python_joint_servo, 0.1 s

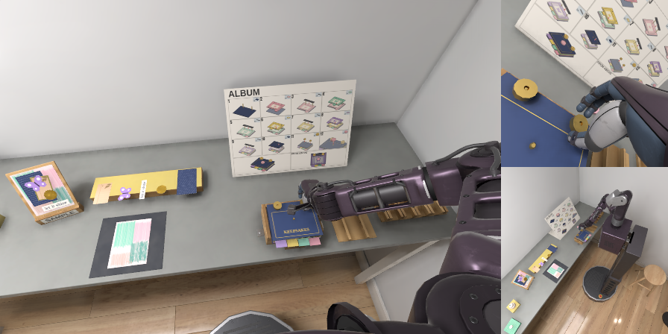R joints 63 60 -116 110 7 -55 109, 418 -256 930, 0 0 -100, 97 -23 0, 28, tips 13 19 105, 20 59 106, 5 60 106, -8 34 55, -18 33 49. Torso joints 864. Base. Camera 122 -20 1575, 57 -14 -81, -24 -97 0
arm.servo_j([1.102, 1.039, -2.028, 1.926, 0.116, -0.967, 1.907])
arm.gripper.move(0.028)
arm.move_thumb(0.013, 0.019, 0.105)
arm.move_index(0.020, 0.059, 0.106)
arm.move_middle(0.005, 0.060, 0.106)
arm.move_ring(-0.008, 0.034, 0.055)
arm.move_little(-0.018, 0.033, 0.049)
torso.move(0.864)
base.move(0.000, 0.000, 0.000)

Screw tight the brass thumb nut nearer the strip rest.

arm.servo_j([1.205, 1.103, -2.149, 1.837, 0.016, -0.494, 1.586])
arm.move_thumb(0.013, 0.018, 0.105)
arm.move_index(0.020, 0.060, 0.105)
arm.move_ring(-0.008, 0.034, 0.056)
arm.move_little(-0.018, 0.033, 0.050)
